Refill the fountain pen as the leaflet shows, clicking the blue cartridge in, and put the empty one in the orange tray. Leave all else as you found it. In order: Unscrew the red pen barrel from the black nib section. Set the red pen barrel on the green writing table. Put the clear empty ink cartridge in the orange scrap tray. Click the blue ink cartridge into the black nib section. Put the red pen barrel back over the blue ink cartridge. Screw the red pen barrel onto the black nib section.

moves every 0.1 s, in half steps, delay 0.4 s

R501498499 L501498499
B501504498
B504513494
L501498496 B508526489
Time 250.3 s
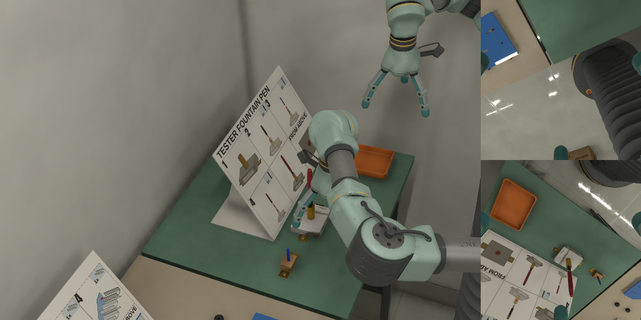C542 R573751577500600500465500406142t500418647i571541647m429541647e626710620 L526767497500600500535500594142t500582647i571459647m429459647e539717429

R496496487 B512539484
B516549480
B519555477
B519558475
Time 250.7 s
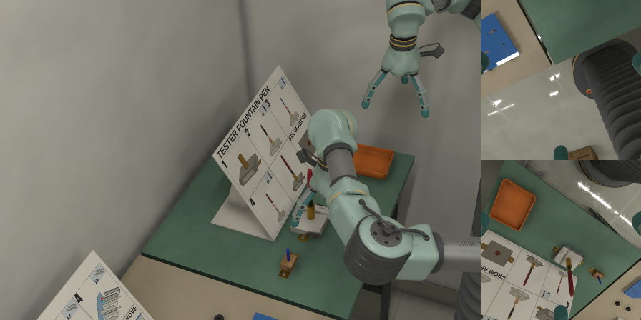C542 R573751577500600499464499407142t500418647i571541647m429541647e625710619 L524767497500600499536501593142t500582647i571459647m429459647e537717428

B519558475
B518555477
B516548479
B512539483
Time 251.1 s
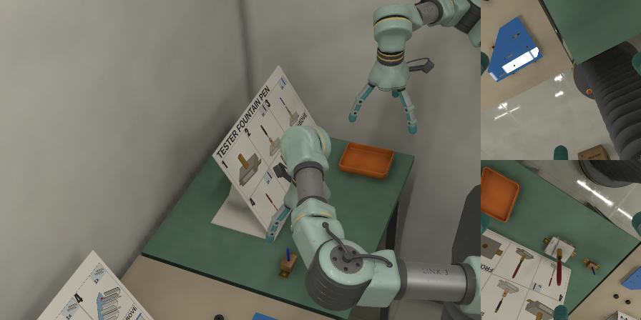C542 R562751561500600500458500409142t500418647i571541647m429541647e618710603 L509767486500600500542500591142t500582647i571459647m429459647e520717418

B508528489
B504514494
hold
hold
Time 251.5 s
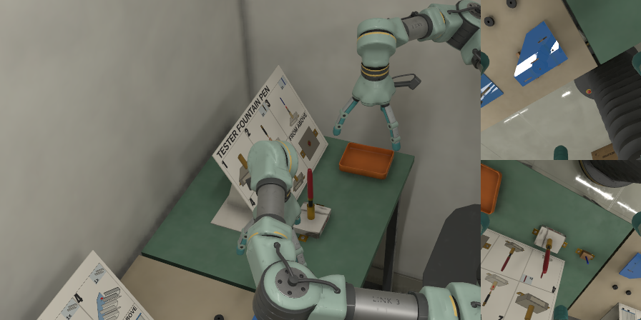C542 R552751549500600500452500412142t500418647i571541647m429541647e612710587 L494767477500600500548500588142t500582647i571459647m429459647e500717409

hold
hold
hold
hold
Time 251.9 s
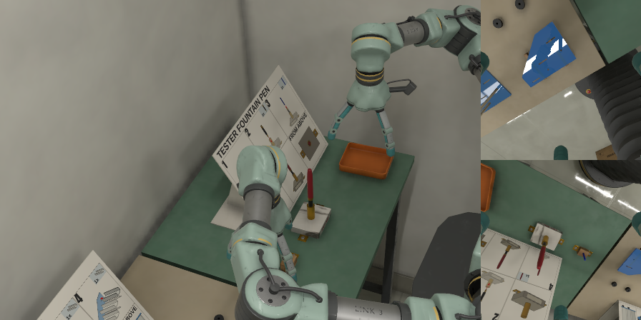C542 R550751547500600500451500413142t500418647i571541647m429541647e610710582 L491767476500600500549500587142t500582647i571459647m429459647e493717406

hold
hold
hold
hold
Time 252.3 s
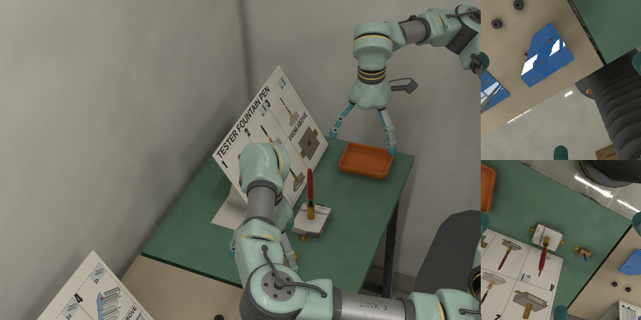C542 R551751547500600500451500413142t500418647i571541647m429541647e610710582 L491767476500600500549500587142t500582647i571459647m429459647e493717406

hold
hold
hold
hold
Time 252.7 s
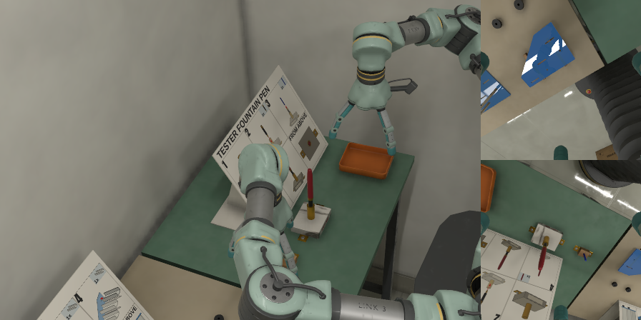C542 R551751547500600500451500413142t500418647i571541647m429541647e609710582 L492767476500600500549500587142t500582647i571459647m429459647e493717406

hold
hold
hold
hold
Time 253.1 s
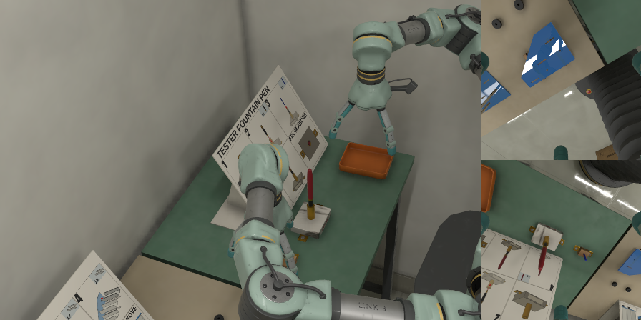C542 R551751547500600500451500413142t500418647i571541647m429541647e610710582 L492767476500600500549500587142t500582647i571459647m429459647e493717406

R504496496
hold
hold
R503496497
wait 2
R490506502500508500500t500508500i493496500m507496500 L511502505506506500500t500492500i493504500m507504500
R476516508500516500500t500512500i490494500m510494500 L521506512513512498500t500488500i489506500m511506500
R456530514500528500500t500511500i490494500m510495500 L536514520523520497500t500489500i490506500m510506500
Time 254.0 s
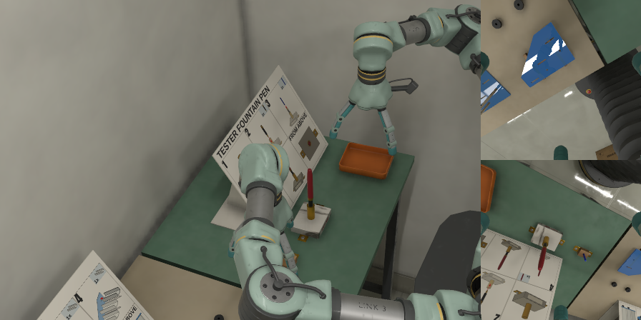C542 R551751547500600500451500413142t500418647i571541647m429541647e610710582 L492767476500600500549500587142t500582647i571459647m429459647e493717406

R442540520500538500500t500508499i491495499m509495499 L544520526528526497500t500491500i491505500m509505500
R431546523500544500500t500506500i491495500m509495500 L553522531534530496500t500494500i490506500m510506500
R428550523500548500500t500505500i491495500m509494500 L556524534535534495500t500495500i490506500m510506500
R427550524501550501500t500506500i490494500m510494500 L559524537537534494500t500495500i491506500m509505500
R427552524501550501500t500507500i490494500m510494500 L559524537538534495500t500493500i490506500m510506500
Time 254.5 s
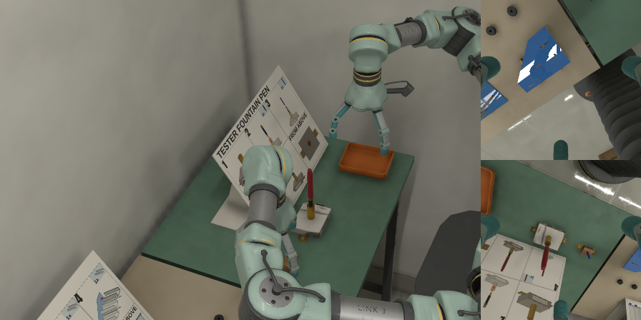C542 R548753548500600500445500417125t500429647i561535647m439535647e607711581 L494768478501600505554495584125t500571647i561465647m439465647e493719405

R426552526501550501500t500508500i490494500m510494500 L559524537538534495500t500492500i490505500m510506500
R426552526501548501500t500508500i490494500m510494500 L559524537538534495500t500492500i490505500m510506500
R430550524501546501500t500508500i490494500m510494500 L559524537537534494500t500492500i490506500m510506500
R434546523501544501500t500508500i489494500m511494500 L557526538537534494500t500491500i490506500m510506500
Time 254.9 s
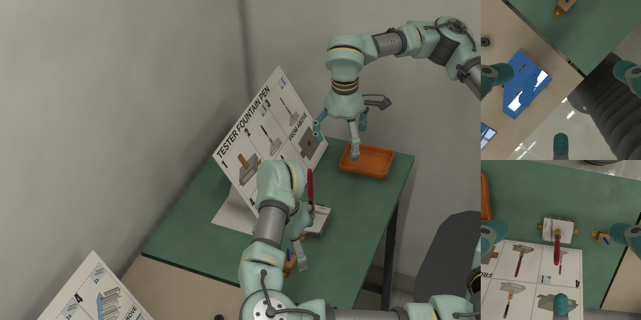C542 R536761552501600499425500434103t500437647i550529647m450529647e599716580 L503772484506597523567479571103t500563647i550471647m450471647e491728402

R447538518500536500500t500508500i489494500m511494500 L557526538538534495500t500492500i489506500m511506500
R462528513500528500500t500511500i489494500m511494500 L557526538538534495500t500489500i489506500m511506500
R479516507t500512500i489494500m511494500 L557524538538534495500t500488500i490506500m510506500
R492506503501508501500t500512500i489494500m511494500 L557526538538534495500t500488500i495503500m505503500
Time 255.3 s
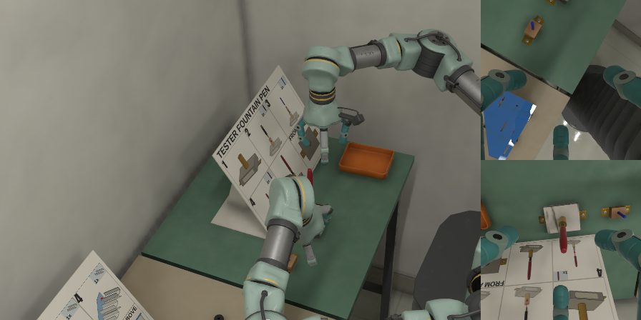C542 R524770557500600500410500456078t500447647i538522647m462522647e590722577 L512776491514590541578465551079t500553647i538478647m462478647e490739400

Rt500512500i495497500m505497500 L559526540538536495500t500487500i496502500m504502500
Rt500513500i495497500m505497500 L557526538537536496500t500496499i495503498m505503498
Rt500513500 L556526540537534496500t500488496i484510493m516509493
Rt500502499i495497498m505497498 L556526540538534495500t500497499i499501499m501501499
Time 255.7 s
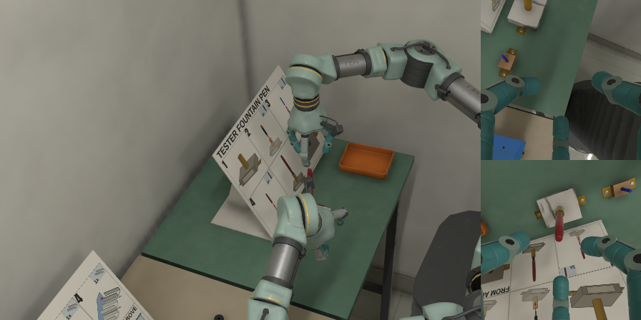C542 R516775559501600499404501472050t500459647i525515647m474515647e585726574 L521781498526580554585454527051t500541647i526485647m474485647e491751400

Rt500506497i489494495m511494495 L555526539537532494500t500491498i492505497m508504497
Rt500502499i498498499m502498499 L552524536534530494500t500501502i508495503m492495503
Rt500509498i493496497m507496497 L543518530528524497500t500501502
Rt500512496i489494494m511494494 L534514522521518498500
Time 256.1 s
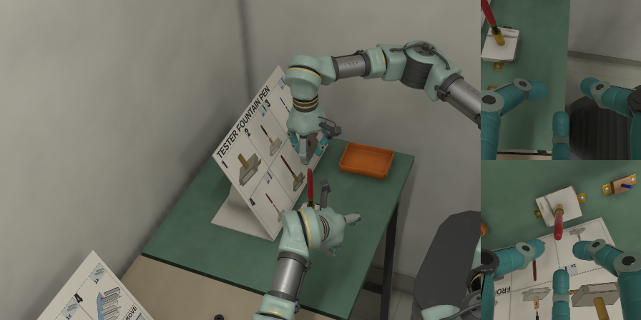C542 R516776559500600500404500474029t500475647i518511647m482511647e584726574 L530785505540567563586449500031t500529646i518490645m482490645e493763401

Rt500513494i486492491m514492491 L521508512513512498500
Rt500496503i509505504m491505504
Ri511507506m489507506
hold
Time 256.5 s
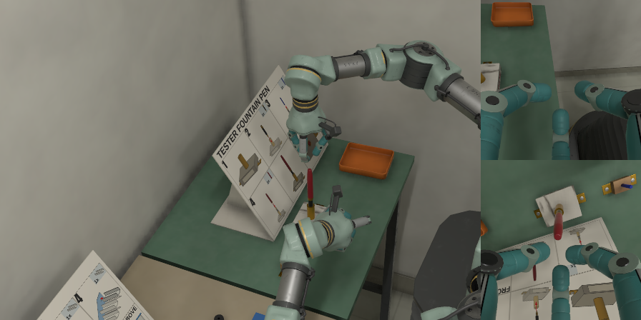C542 R516776559500600500404500474016t500480645i512507644m488507644e584726574 L539789511553553566582449476030t500525646i519489645m481489645e496774405

hold
hold
hold
L504496499
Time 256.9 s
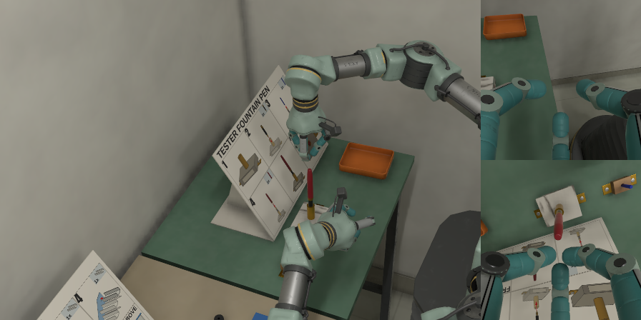C542 R516776560500600500404500474014t500484645i512507645m488507645e584726574 L541790513556549566581450469035t500526647i522487646m478487646e497777406

hold
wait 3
L504496499
L509494503504500499500
L513492510507502498500e502506507
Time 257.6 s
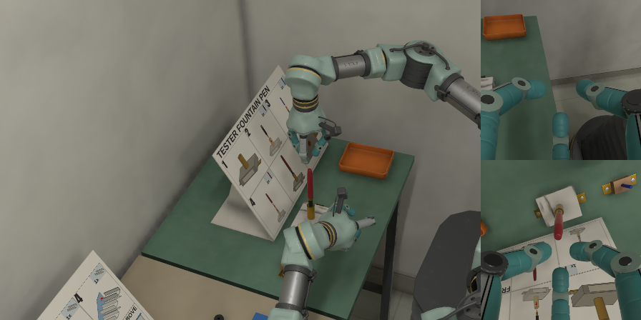C542 R516776560500600500404500474022t500481647i517509647m483509647e584726574 L542790513556549566581450469035t500526647i522487646m478487646e497777406

L520492517513502496500e503506511
L525490524517502494500e502504513
L530486529521502493500e502504516
L533482535524500490500e503506520
L535480539528500488500e505508521
L536478543531496485500e506508525
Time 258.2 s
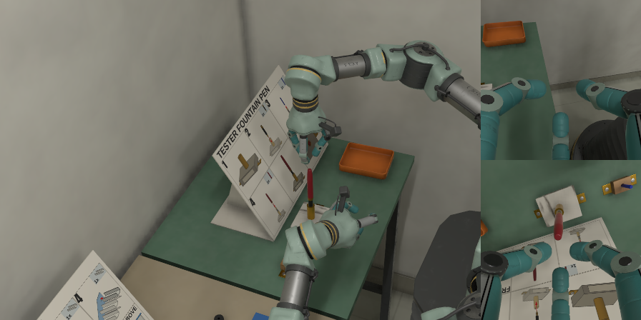C542 R516776560500600500404500474022t500481647i517509647m483509647e584726574 L544789514558546568580450466035t500526647i522487646m478487646e498778407

L533478546532492484500e508510527
L531478549532488484500e508510527
L525480549532484484500e509512531
L519482549532480484500e509512531
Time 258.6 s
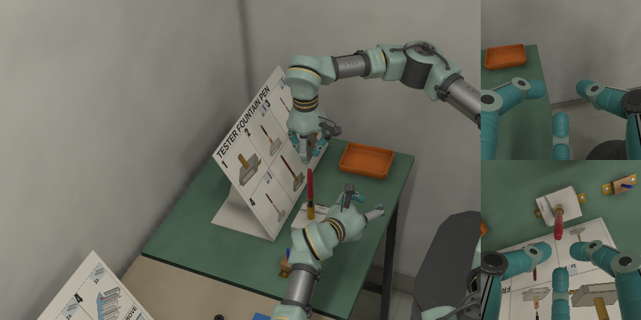C542 R516776560500600500404500474022t500481647i517509647m483509647e584726574 L549786521560533573576451459035t500526647i522487646m478487646e498778410

L509488548531476485500e509512531
L501492548528472485500
L492500545525466488500e512514531
L487508540521464490500
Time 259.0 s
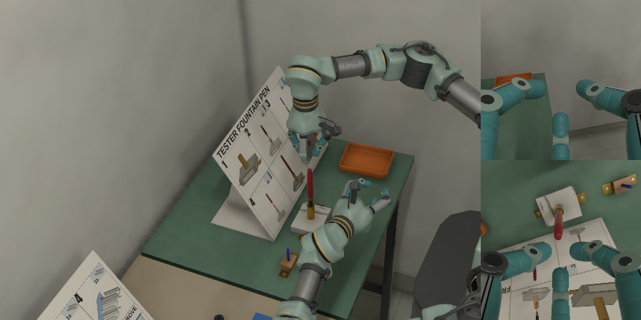C542 R516776560500600500404500474022t500481647i517509647m483509647e584726574 L553782529558514580575451455035t500526647i522487646m478487646e499779414

L480516536517460494500
L472524529514460497500
L469530523508458500500e510512527
L466534518506460503500e510510524
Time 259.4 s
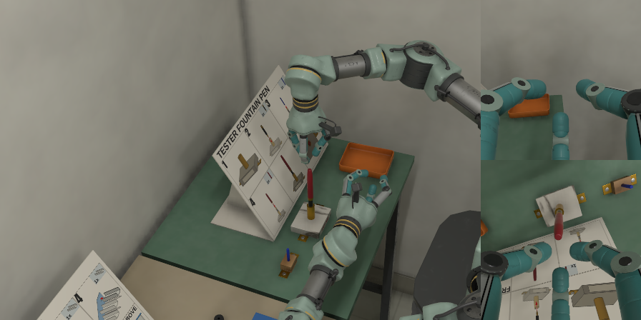C542 R516776560500600500404500474022t500481647i517509647m483509647e584726574 L553781537545496589578452459035t500526647i522487646m478487646e500780419

L466536512503462506500e508504524
L466536506502464507500e507504521
L470534502500466508500e507504521
L474532498499470507500e507504518
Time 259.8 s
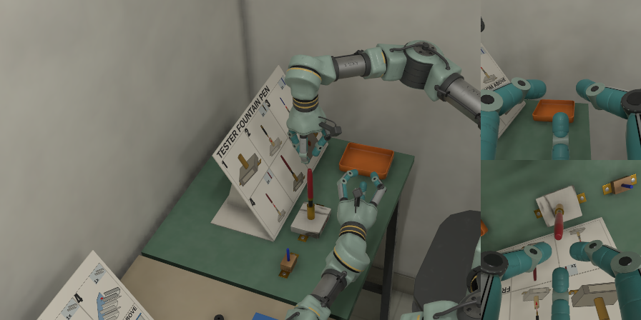C542 R516776560500600500404500474022t500481647i517509647m483509647e584726574 L547785543524489596584453473035t500526647i522487646m478487646e502782423

L477528498497474509500e506504514
L482522496499480507500e506504511
L487516496497486506500e503502508
L493508496499490504500e503502506
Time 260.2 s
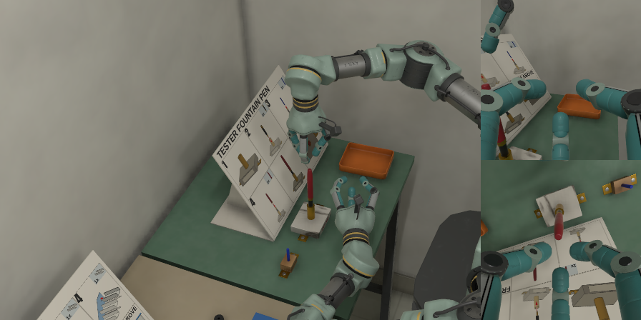C542 R516776560500600500404500474022t500481647i517509647m483509647e584726574 L542792544506489599589456490035t500526647i522487646m478487646e503783427

Le500500503
hold
L500498497
hold
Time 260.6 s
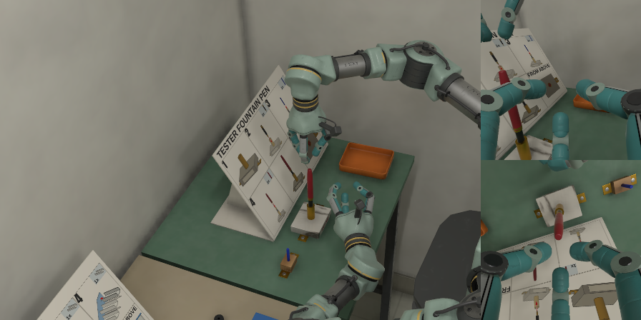C542 R516776560500600500404500474022t500481647i517509647m483509647e584726574 L538796544495490599592460500035t500526647i522487646m478487646e504784428

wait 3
L500496497
hold
hold
R503518500 L496504499497494503500
R504540501 L492512500496488507500
R504560501 L487524504492478511500
R504566501 L482534507489472517500
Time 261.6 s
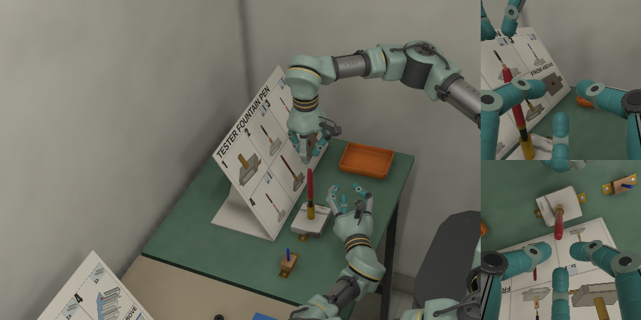C542 R516776560500600500404500474022t500481647i517509647m483509647e584726574 L537796544493490599592460502035t500526647i522487646m478487646e504784429

R504566499 L479538510486466520500
R504562499 L476542510485464522500
R503560497 L473544510485462522500
R503558497 L473544510485462522500
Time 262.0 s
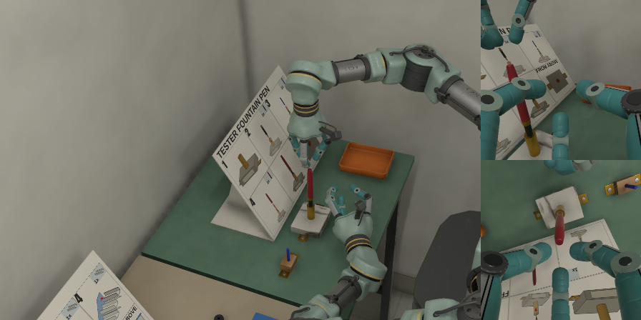C542 R516781560500600500404500474022t500481647i517509647m483509647e585729575 L536798544488492599593463508035t500526647i522487646m478487646e505785430

R503556497 L473544510485460522500
R500548497 L475544512485460522500
R501532496 L473542513485462522500
L472540515486464520500
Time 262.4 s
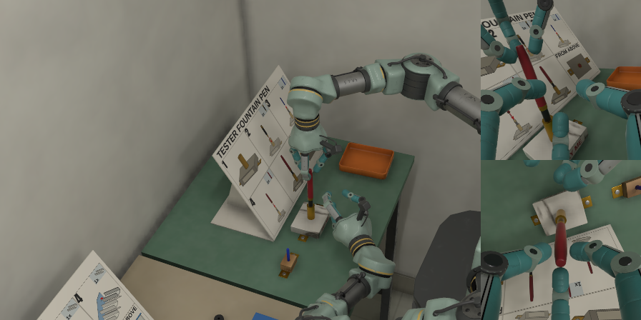C542 R516792560500600500404500474022t500481647i517509647m483509647e585736576 L532805546470497595593475528035t500526647i522487646m478487646e510790434

L472534518489472514500
L474524522492480511500
L471514527496488507500
L471510530496492504500
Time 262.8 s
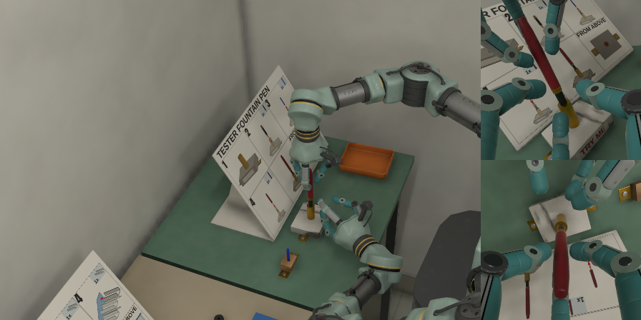C542 R516800560500600500404500474022t500481647i517509647m483509647e585742576 L526812548451500587587489549035t500526647i522487646m478487646e518797440

R501498499 L471506533
L472502532
L482500522
L490498510
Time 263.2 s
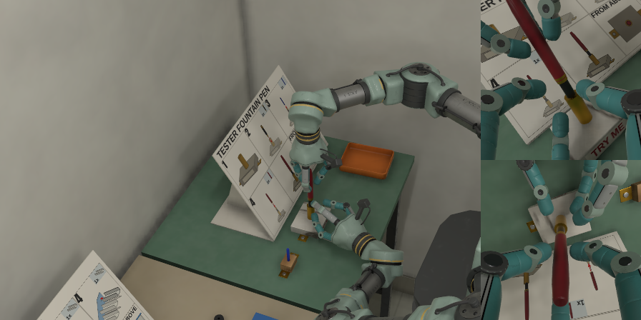C542 R516801560500600500404500474022t500481647i517509647m483509647e585742576 L522817552440500580580499560035t500526647i522487646m478487646e524800446

hold
R501496496
hold
hold
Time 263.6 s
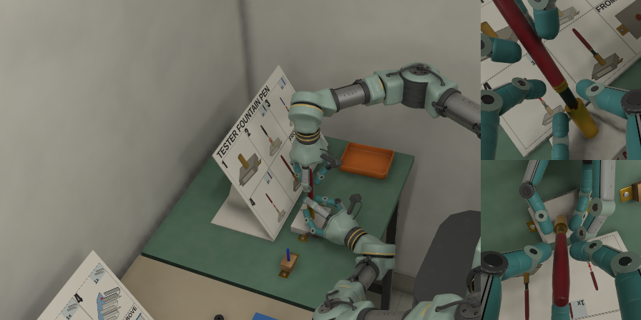C542 R516801560500600500404500474022t500481647i517509647m483509647e585742576 L517819557438500579579500562035t500526647i522487646m478487646e525798450

hold
Rt500504500i496498500m504498500 Lt500495500i497502501m503502501
R501496496t500505500i495498500m505498500 L501496496t500494500
Rt500505500i495498500m505498500 Lt500494499i496502500m504503500
Rt500503499i496498498m504498498 Lt500494500i495503500m505503500
Rt500508496i490494494m510494494 Lt500495500i495503500m505503500
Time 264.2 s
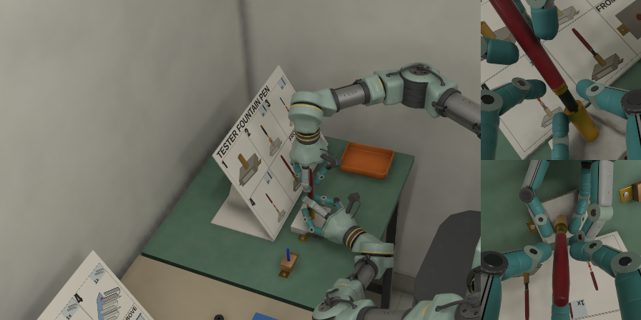C542 R516801560500600500404500474022t500481647i517509647m483509647e585742576 L516819558438500579579500562035t500526647i522487646m478487646e525798450

R503498497t500510495i488492493m512493493 Lt500501500i495503500m505503500
Rt500508496i489493494m510494494 Lt500501499i495503499m506504499
R503496497t500508496 Li494503499m502502499
Li495503500
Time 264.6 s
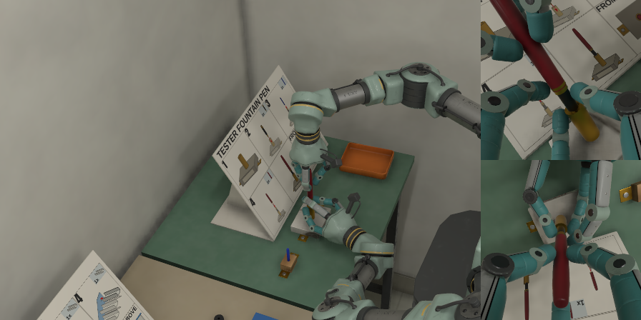C542 R516801560500600500404500474012t500486647i512508647m488507646e585742576 L517819558438500579579500562024t500519647i517490647m482489647e525798450

Li496503500
Lt500494498i494504497m508506496
Lt500482492i481512486m523515486
Lt500473484i470518472m533520473
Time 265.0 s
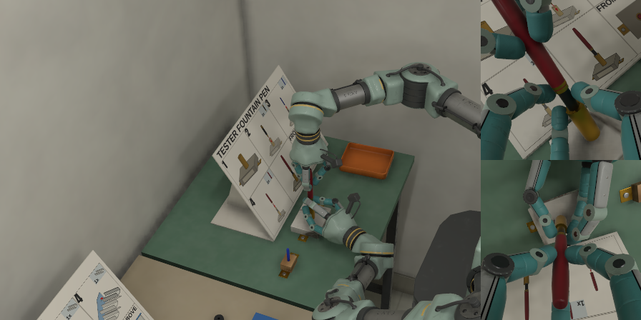C542 R517801560500600500404500474010t500487646i511507646m489506645e585742576 L516819558438500579579500562018t500520647i512493647m486490647e525798450

Lt500472482i472519472m528518474
Lt500472482i471519472m527516475
hold
Rt500510495i488492493m511494494
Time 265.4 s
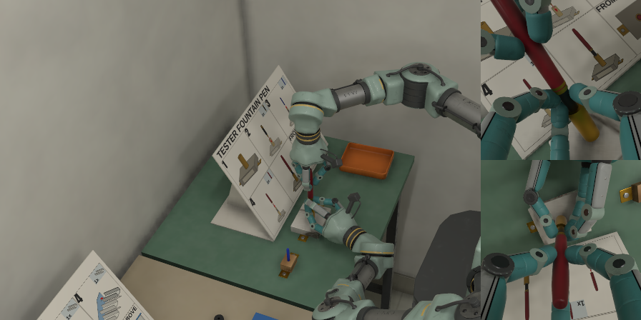C542 R517801560500600500404500474010t500487646i511507646m489506645e585742576 L517819558438500579579500562005t500517646i505495644m495496643e525798450

R501496499500496500500
R501496499500478500500
R501496499500454500500
R501496499500420500500
R500496497501390501500i487491492m512494493
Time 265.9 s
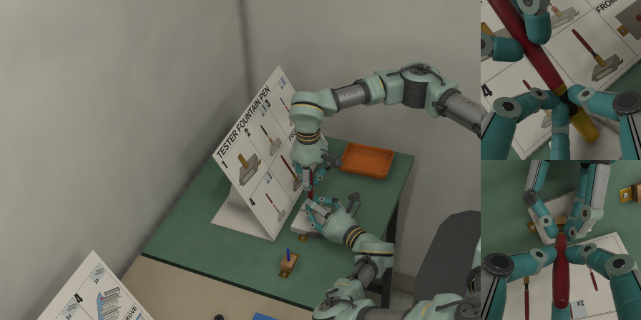C542 R517801560500600500404500474010t500487646i511507646m489506645e585742576 L517819558438500579579500562003t500516645i505494644m496497643e525798450

R501496496501370501500t500511494i487489491m514494492
R501496496500362500500i487486490m516495492
R503496497500360500500t500507497i493487494m511500496
R501496499500360500500i494486494
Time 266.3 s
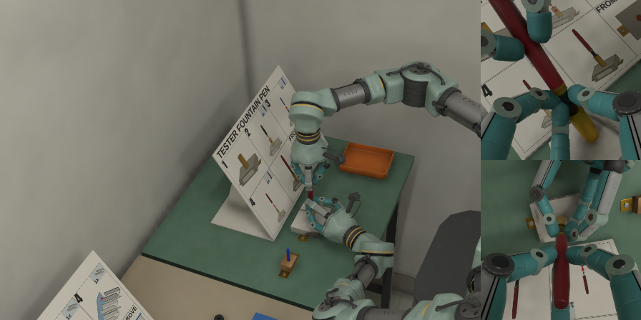C542 R517801560500600500411500454010t500487646i511508646m489505645e585741576 L517819558438500579579500562003t500516645i505495644m496497643e525798450

R501496499500358500500m512501495
R503498497500358500500t500509495i490487492m512498494
R501498499500358500500t500510495i487488491
R503496497500358500500t500511494i485488490m512494493
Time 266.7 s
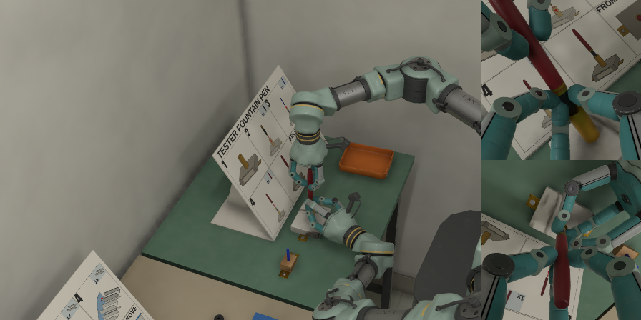C542 R517801560500600500464500407009t500488645i509510646m488503645e585738576 L517819558438500579579500562003t500516645i505495644m496497642e525798450

R501496499501360501500t500510495
R501496499501360501500i484489490
R501496499500360500500m512493493
R501496499500358500500
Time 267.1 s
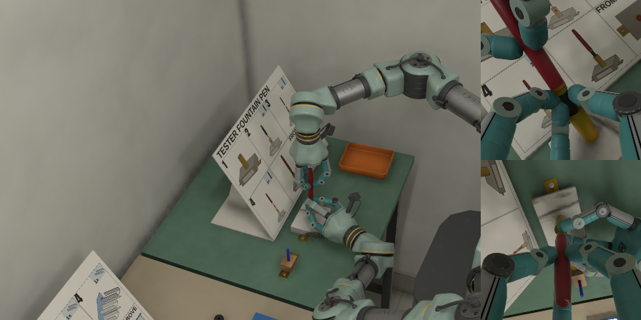C542 R517801560500600500541500409010t500488645i513506646m491507645e585734576 L517819558438500579579500562003t500516645i505495644m496497643e525798450

R501496499500358500500
R501496499500358500500
R501496499500358500500
R501496499500358500500
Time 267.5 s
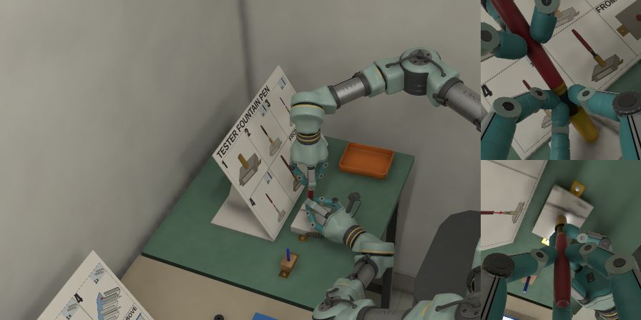C542 R517801560500600500593500464009t500488646i513506646m491507645e585731575 L517819558438500579579500562003t500516645i505495644m496497643e525798450

R501496499499358501500i485490491m511494494
R501496499499358501500
R501496499500360500500
R501496499501360501500
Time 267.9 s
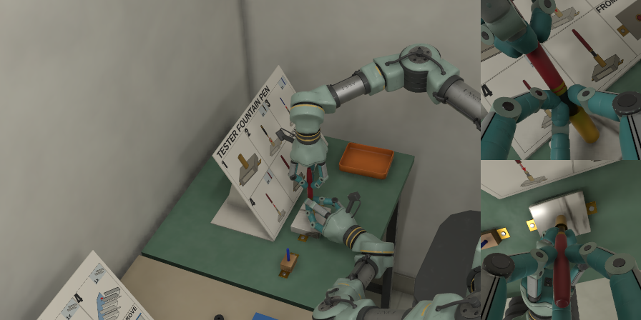C542 R517801560500600500591500541009t500487646i512506646m491506645e585729575 L517818558438500579579500562003t500516645i505495644m496497643e525797450

R500496497500360500500
R500498497500358500500
R500496497500358500500
R501496496500366500500
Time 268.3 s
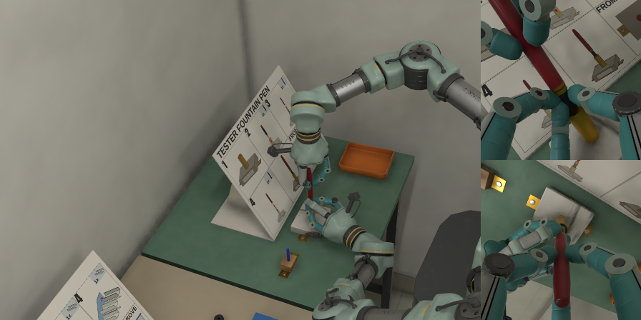C542 R517801560500600499536500593009t500487646i512506646m490506645e585727574 L516818558438500579579500562003t500516645i505495644m496497643e525798450

R503496497500402500500i486491491m510495494
R501496496500444500500
hold
R500496497500492500500
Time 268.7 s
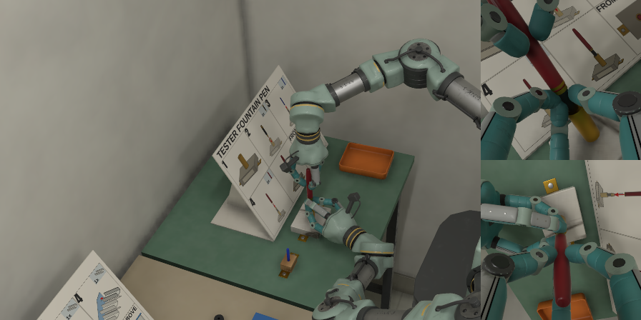C542 R517801560500600500460500592009t500487646i512506646m490506645e584725574 L516819558438500579579500562004t500517645i505495644m496496642e525798450

hold
Rt501510495i485491491
hold
R503496497500506500500t500505498i492495496m505497498
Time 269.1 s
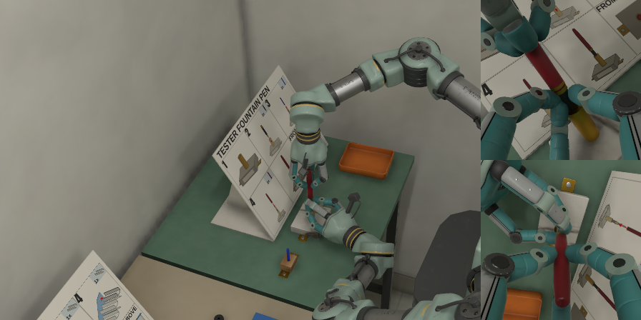C542 R517801560500600500426500567009t500487646i512507646m490506645e584724573 L516819558438500579579500562004t500517645i505495644m496496642e525798450

R503496497500514500500t500501500i500499500m501500500
R503496497500540500500t500499500i501501500m499501500
R501496496500580500500t500497500i502501500m498501500
R501498496500614500500t500496499i503502499m496502499
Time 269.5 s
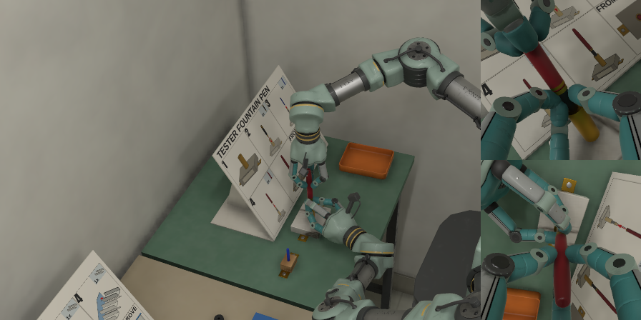C542 R517801560500600500425501566009t500487646i512507646m490506645e584724573 L516819558438500579579500562004t500517645i505495644m496496642e525798450

R500496497500634500500t500495500i504503500m495503500
R501498499500642500500t500496500m495502501
R501496499501646499500m496502501
R503498497501646499500m497501501
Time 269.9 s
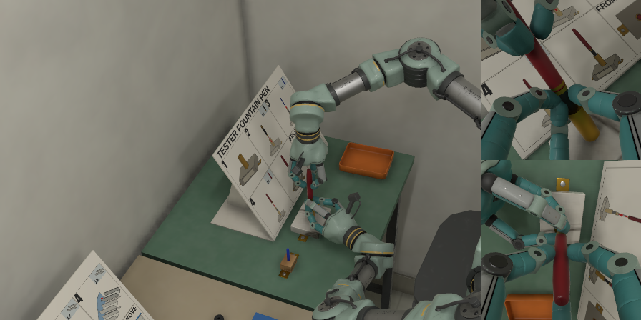C542 R517801560500600499445501584014t500484646i514508647m489508646e584724574 L516819558438501579579500562004t500517645i505495644m496496642e525798450

R501498496501646499500
R501498496501646501500
R501496496501648501500
R501496496501648501500
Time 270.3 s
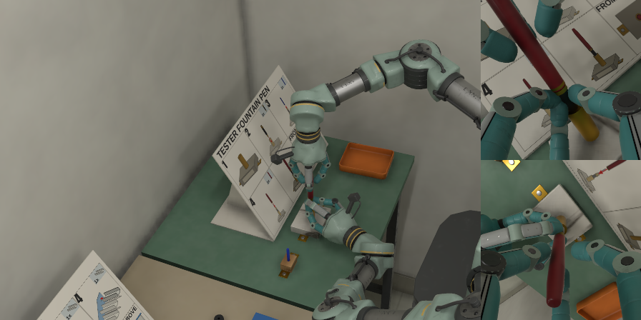C542 R517800560500600499520501598024t500480646i518510647m483510646e584726574 L517819558438500579579500562004t500517645i505495644m496496642e525798450

R503496497500646500500
R503498497500646500500
R501498499500646500500
R500496497500646500500
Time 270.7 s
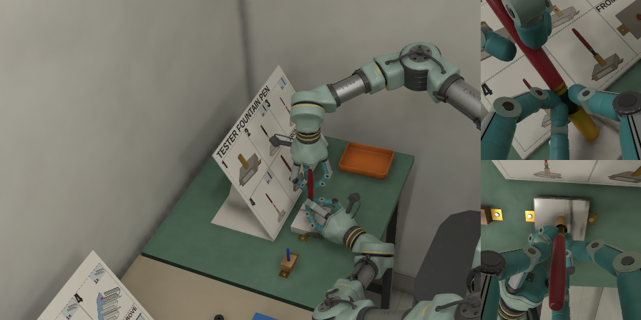C542 R517801560500600500585500553025t500480646i518510647m482510647e585728575 L517819558438500579579500562004t500517645i505495644m496496642e525798450

R501498496500646500500
R501498496500648500500
R503498497500648500500
R500496497500646500500
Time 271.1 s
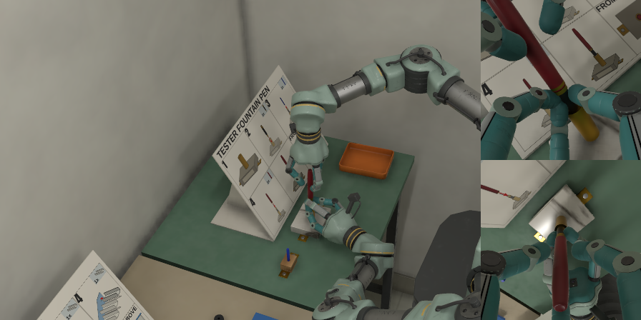C542 R517801560500600500597500475025t500480646i518510647m482510647e585730575 L517819558438500579579500562004t500517645i505495644m496496642e525798450

R501496496500646500500
R500496497500646500500
R501496496500646500500
R503498497499646499500
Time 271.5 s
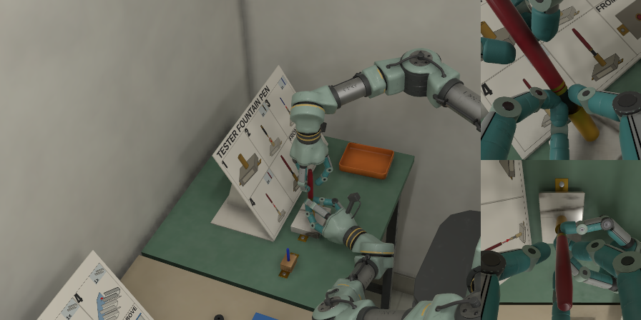C542 R517801560500600500548500412025t500480646i518510647m482510647e585733576 L517819558438500579579500562004t500517645i505495644m496496642e525798450

R501498499500646500500
R501498499500648500500
R500498497500648500500
R501496496500622500500
